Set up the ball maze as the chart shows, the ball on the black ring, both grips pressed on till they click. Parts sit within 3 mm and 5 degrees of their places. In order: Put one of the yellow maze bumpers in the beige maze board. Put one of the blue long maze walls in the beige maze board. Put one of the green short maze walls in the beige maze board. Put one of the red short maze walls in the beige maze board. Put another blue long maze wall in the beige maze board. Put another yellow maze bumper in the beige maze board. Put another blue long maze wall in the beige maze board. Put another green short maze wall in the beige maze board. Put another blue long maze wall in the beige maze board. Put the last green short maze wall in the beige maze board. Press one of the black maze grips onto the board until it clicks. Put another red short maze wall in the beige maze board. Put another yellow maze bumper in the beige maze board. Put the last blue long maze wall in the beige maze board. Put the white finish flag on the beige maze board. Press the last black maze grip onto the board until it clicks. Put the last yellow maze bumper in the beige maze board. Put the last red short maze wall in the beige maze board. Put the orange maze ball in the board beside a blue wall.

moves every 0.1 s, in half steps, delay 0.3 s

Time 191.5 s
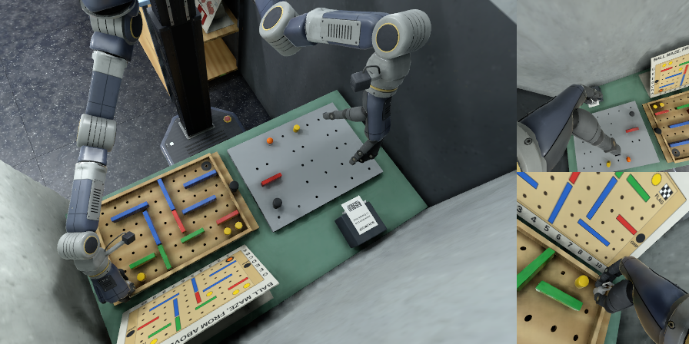C567 R425747252496600505549506413010t515531624i524554625m506557626r490543556l478542551e406689348 L560643327460591510441466573096t515512623i521394624m504394625r487393622l472396602e527630392

R500498504
Rt501511497i499495498m499493497
R501500503t500504499i500498499m500498499
R501504503t500499500i500501500m500501500
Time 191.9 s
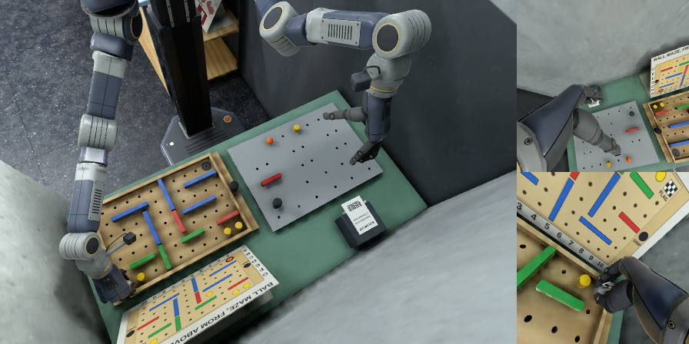C567 R425748252496600504549506413010t515531624i524554625m506557626r490543556l478542551e406689348 L560643327460591510441466573096t515512623i521394624m504394625r487393622l472396602e527630392

Rt500498500i500503500m500503500
Rt500498499i500504500m500505500
R501498503t500497500i500505500m500506501
R501492503t500488500i500516500m500517501r500498503l500498504
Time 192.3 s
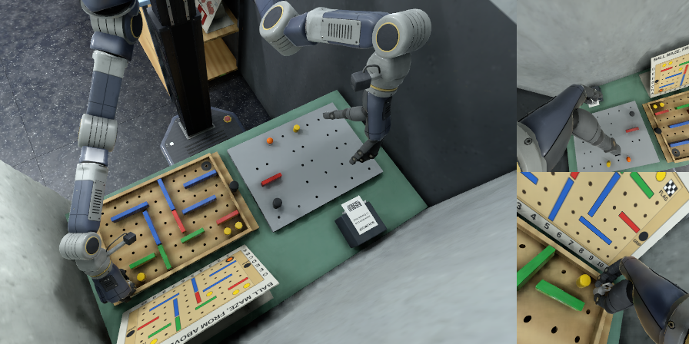C567 R425748252496600504549505413013t515529624i524556625m506557625r490543556l478542551e406689348 L560643327460591510441466574096t515512623i521394624m504394625r487393622l472396602e527630392

R501480503t500483500i500518500m500524501r500497504l500499503
R500468504t500489500i500515500m500524500r500499505l501498506
R503454504t500498500i500513500m500520499r500499503l500500503
R505448504i500504500m500502500l500500503
